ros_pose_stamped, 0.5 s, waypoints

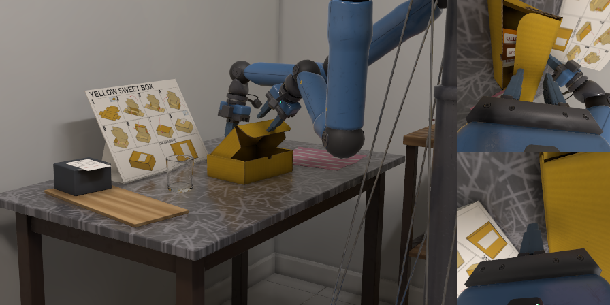R 658 36 839, 6 17 -98, -100 -5 -7, 0. L 490 42 926, 71 -6 -70, 71 7 70, 42. Base. Camera -893 1571 1271, 70 -69 -21, -70 -71 1
right_pose: {position: {x: 0.6575, y: 0.0355, z: 0.8388}, orientation: {x: -0.723, y: 0.685, z: 0.035, w: 0.085}}
right_gripper: {position: 0.0000}
left_pose: {position: {x: 0.4903, y: 0.0415, z: 0.9260}, orientation: {x: 0.636, y: 0.668, z: 0.240, w: 0.301}}
left_gripper: {position: 0.0421}
base: {forward: 0.0000, left: 0.0000, turn_left: 0.000}

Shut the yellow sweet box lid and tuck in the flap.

right_pose: {position: {x: 0.6575, y: 0.0440, z: 0.8288}, orientation: {x: -0.721, y: 0.687, z: 0.035, w: 0.089}}
right_gripper: {position: 0.0001}
left_pose: {position: {x: 0.4894, y: 0.0415, z: 0.9261}, orientation: {x: 0.631, y: 0.673, z: 0.242, w: 0.301}}
base: {forward: -0.0001, left: 0.0002, turn_left: 0.000}
